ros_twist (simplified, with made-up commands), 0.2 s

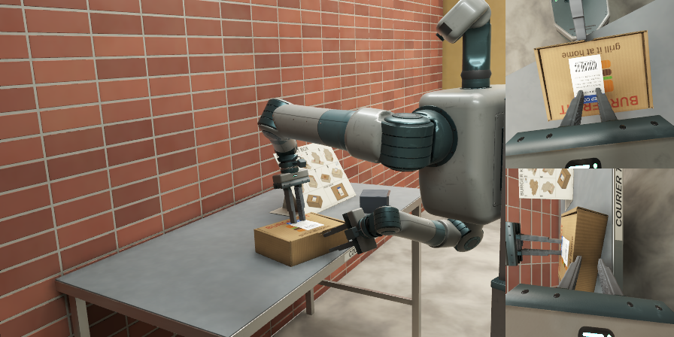R 528 15 53, 88 0 -47, -47 0 -88, 40. L 686 16 99, -17 0 -98, 0 100 0, 30. Base. Camera -590 1128 624, 79 -58 -20, -60 -80 -6

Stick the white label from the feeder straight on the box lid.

right_twist: {linear: {x: 0.003, y: 0.001, z: 0.000}, angular: {x: 0.00, y: 0.00, z: 0.00}}
right_gripper: {position: 0.040}
left_twist: {linear: {x: -0.030, y: 0.002, z: 0.001}, angular: {x: 0.00, y: 0.00, z: 0.00}}
left_gripper: {position: 0.030}
cmd_vel: {linear: {x: 0.000, y: 0.000}, angular: {z: 0.00}}
